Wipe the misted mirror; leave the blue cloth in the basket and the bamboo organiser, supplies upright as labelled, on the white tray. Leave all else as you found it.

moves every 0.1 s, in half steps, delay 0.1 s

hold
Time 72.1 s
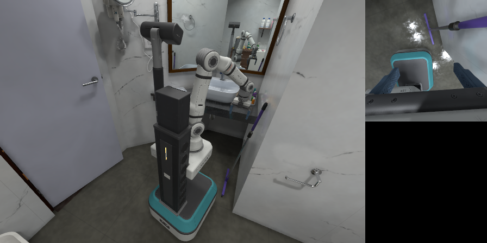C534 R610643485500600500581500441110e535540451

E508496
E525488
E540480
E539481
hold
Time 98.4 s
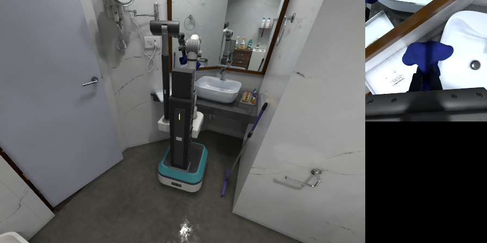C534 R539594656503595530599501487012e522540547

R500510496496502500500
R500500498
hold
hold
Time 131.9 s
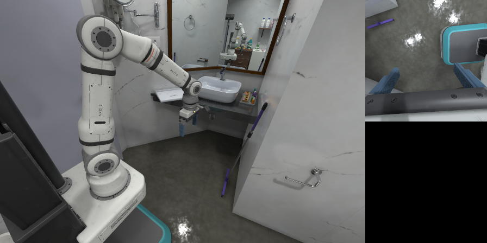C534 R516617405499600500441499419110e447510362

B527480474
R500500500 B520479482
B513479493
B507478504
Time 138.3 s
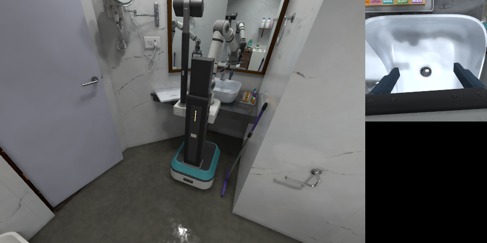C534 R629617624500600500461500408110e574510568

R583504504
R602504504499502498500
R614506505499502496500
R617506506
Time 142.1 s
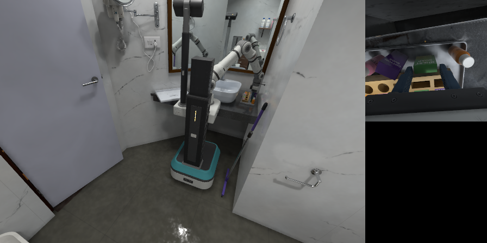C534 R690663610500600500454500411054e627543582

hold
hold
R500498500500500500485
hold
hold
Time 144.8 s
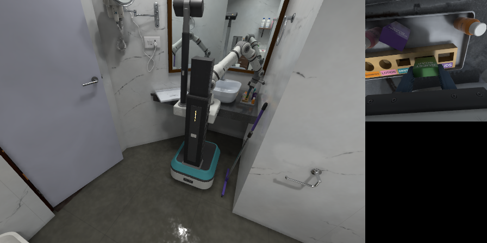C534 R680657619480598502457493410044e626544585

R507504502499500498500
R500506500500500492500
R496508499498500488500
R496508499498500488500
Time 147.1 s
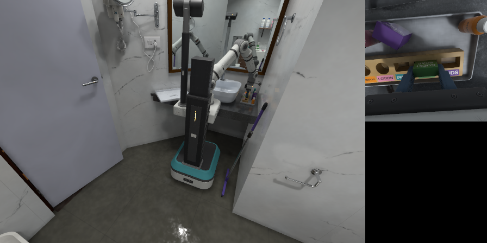C534 R679664620499600500456500410050e621541587

hold
R501494498
R502474499
R500452500
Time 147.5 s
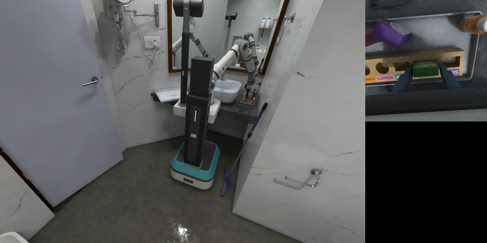C534 R679663620499600500456500410054e621540586

R498432501
R502424499499496498487
R510438499500488494500
R516464499499478490500
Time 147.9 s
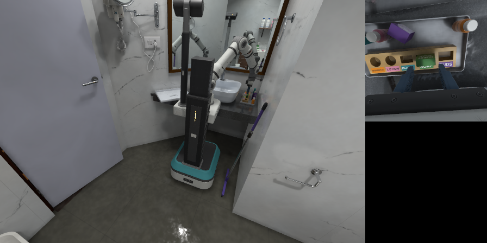C534 R680649620501600500458501409041e615533583

R523488499500470485500
R525500501499468484500
R523504499501468483500
R523504499501466483500
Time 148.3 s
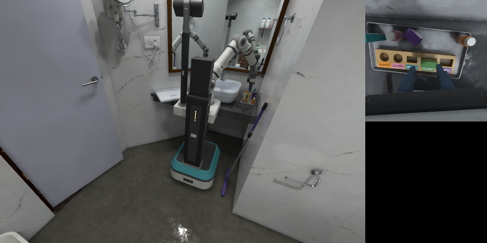C534 R684646620511599501478504403040e614532583

R523504499501466483500
R523504501499468484500
R523504501499468484500
R523504501501468483500
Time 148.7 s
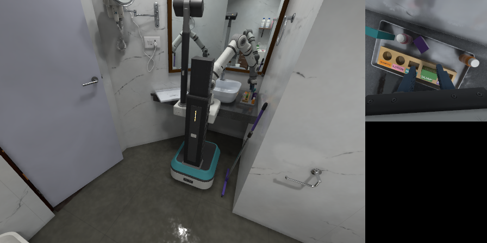C534 R689647620521598505500505400040e613531582

R523504499501468483500
R523504499499468484500
R523504501499468484500
R523504501501468483500
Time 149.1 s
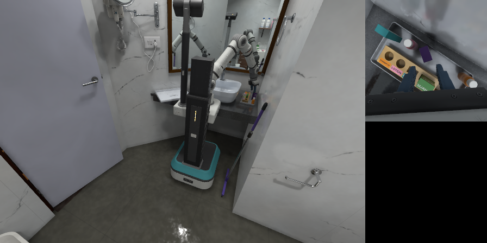C534 R694648620532594512527503404040e614532581

R519502500502472485500
R515502500501478489500
R508500500500488494500
hold
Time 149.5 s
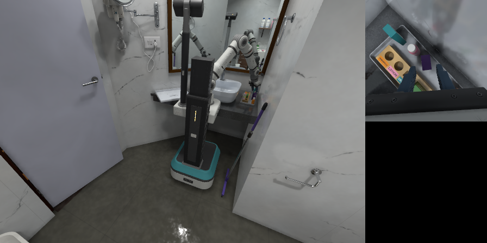C534 R698649620537591519544500410040e615532579

hold
hold
R500514500500498500500
R500528500
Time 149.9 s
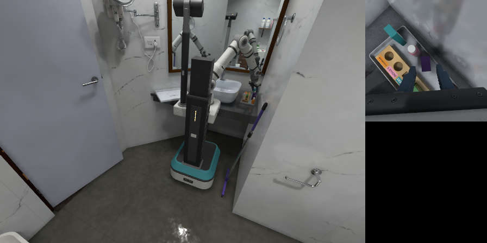C534 R698649620538591519545500411040e616532579

R502538499
R500542500
R500540500
R498532501
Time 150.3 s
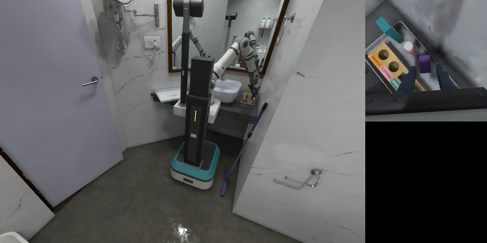C534 R698658620538591519546500411040e620537581

R500516500
hold
R500500500
R500500500500500500475
hold
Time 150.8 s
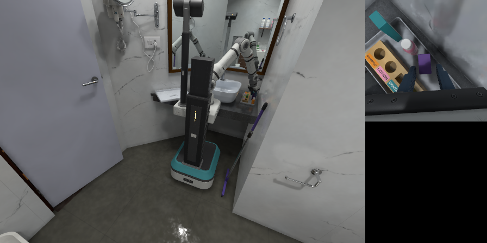C534 R698660620538591519546500411040e621538582

hold
hold
hold
hold
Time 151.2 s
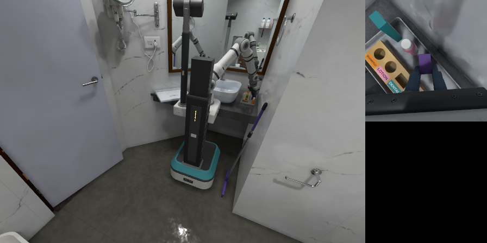C534 R698660620538591519546500411021e621538582

R500496500
R500476500
R500452500
R498428499
R497420497501496502500
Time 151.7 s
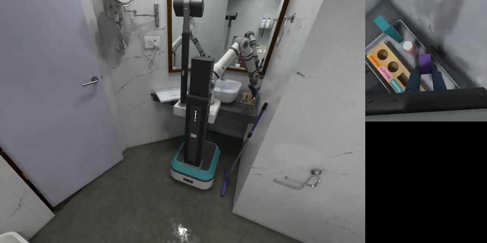C534 R698655620538590519546500411021e619535581

R484436488499486504500
R470460478500474508500
R460482472503466510500
R457494469503464510500
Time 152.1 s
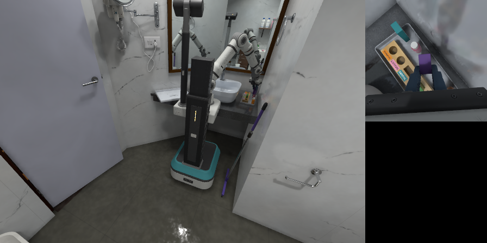C534 R694642617531592524557502418021e611527574

R455500470503462510500
R455500470504462511500
R455500468502462512500
R455502468501464510500
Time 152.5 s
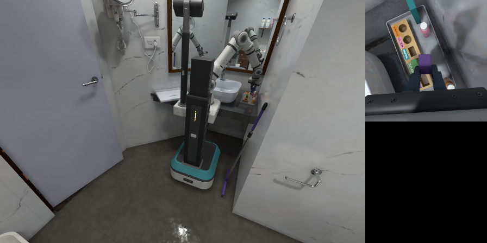C534 R684642611517593533576509436021e610525568

R457514469501466510500
R463526474502470508500
R478538484502482506500
R492540494
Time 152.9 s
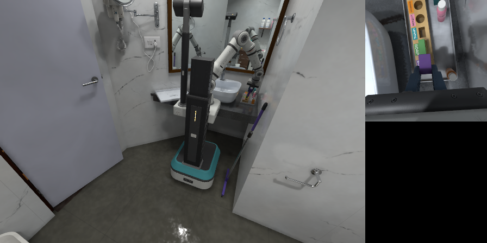C534 R676645605503593537588515456021e612526566

R499528498
R500510500
hold
hold
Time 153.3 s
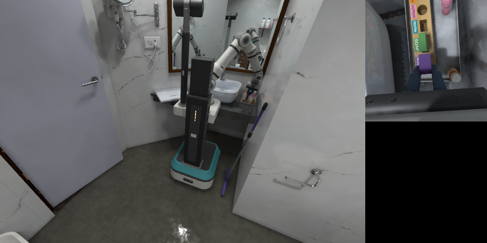C534 R676650604502593537589515456021e614527566

hold
R501504502
R499508502
R499510502
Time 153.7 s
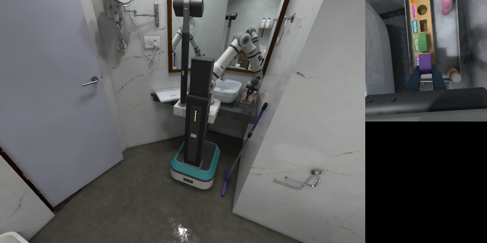C534 R676651605502593537589515456021e614527566

R498510501
R502508501
R507504502
R503504503499500496500
